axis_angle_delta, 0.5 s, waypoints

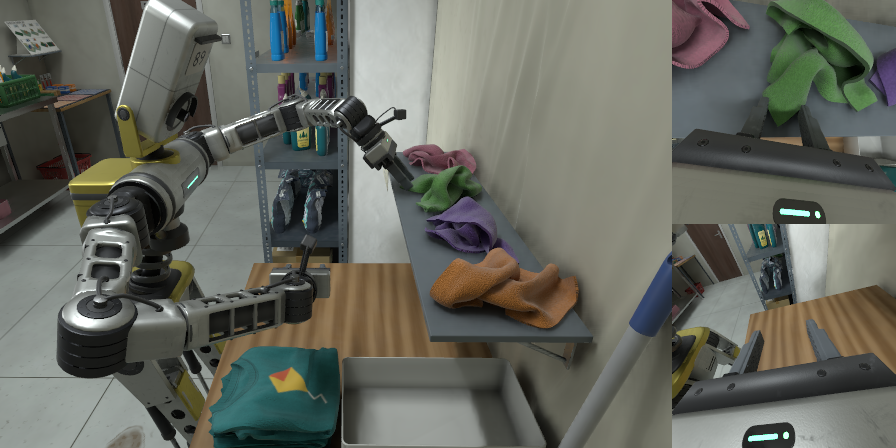R 373 -135 1053, 0 95 -31, 100 0 0, 60. L 604 76 1171, 66 -11 -75, -17 -99 0, 42. Base. Camera 462 -931 1559, -3 89 -45, 100 3 -1

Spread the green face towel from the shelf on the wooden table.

right position: 0.0 0.0 0.0; rotation: -0.60 0.40 -0.70 0.1
left position: -0.2 0.2 -1.0; rotation: 0.50 -0.24 0.84 0.3
base: 0.0 0.0 0.0
